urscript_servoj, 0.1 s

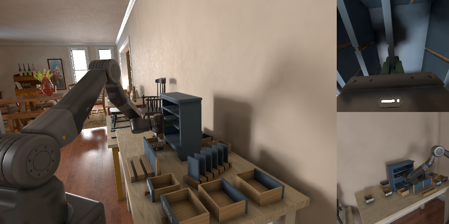R joints -98 70 56 70 -64 40, 161 757 959, 76 65 -1, -1 -1 -100, 12. Torso joints 488. Base. Camera 533 -231 1252, -38 90 -21, 93 38 -4
servoj([-1.7178, 1.2181, 0.9765, 1.2298, -1.1198, 0.7009])
rq_move(227)
set_torso([0.488])
set_base([0.000, 0.000, 0.0000])

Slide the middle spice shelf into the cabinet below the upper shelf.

servoj([-1.7152, 1.2202, 0.9720, 1.2275, -1.1173, 0.6977])
rq_move(255)
set_base([0.000, 0.000, -0.0001])
